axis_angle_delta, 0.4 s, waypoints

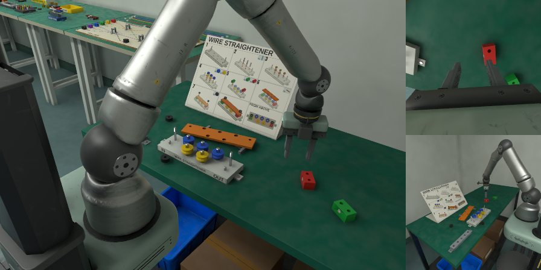R 496 -197 96, -1 1 -100, 49 -87 -1, 48. Base. Camera -244 -451 627, 66 53 -54, 63 -77 1

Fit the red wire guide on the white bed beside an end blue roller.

position: 1.4 -3.9 -3.1; rotation: -0.07 -0.07 1.00 5.0
base: 0.0 -0.1 0.0
